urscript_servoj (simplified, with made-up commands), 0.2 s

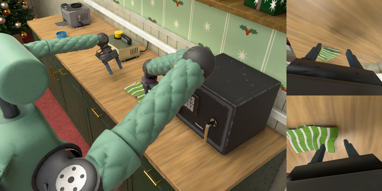R joints 107 3 -128 82 -69 49 77, 838 169 60, 12 11 -99, -13 -98 -12, 60. L joints 79 59 -86 74 115 -75 -78, 882 499 80, 2 -50 -87, 100 5 0, 80. Torso joints 719. Camera -107 -620 983, 60 53 -60, 66 -75 -1
right: servoj([1.8724, 0.0463, -2.2372, 1.4344, -1.2101, 0.8538, 1.3422])
right: rq_move(115)
left: servoj([1.3779, 1.0285, -1.4938, 1.2855, 2.0039, -1.3136, -1.3573])
left: rq_move(70)
set_torso([0.719])

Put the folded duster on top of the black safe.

right: servoj([1.8737, 0.0489, -2.2358, 1.4341, -1.2083, 0.8570, 1.3391])
left: servoj([1.3778, 1.0275, -1.4939, 1.2840, 2.0040, -1.3141, -1.3578])
